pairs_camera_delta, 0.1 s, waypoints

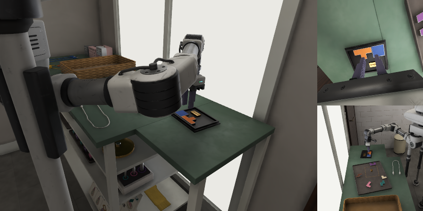R 113 -8 790, -3 90 43, -53 -38 76, 27. Base. Camera 403, 3 -90 -43

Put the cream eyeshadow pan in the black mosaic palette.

position x=-105 y=-46 z=+58 rotation rx=+0.0 ry=-6.6 rz=-2.7 grip=+28 | base forward=+0 left=-1 turn_left=+0.0
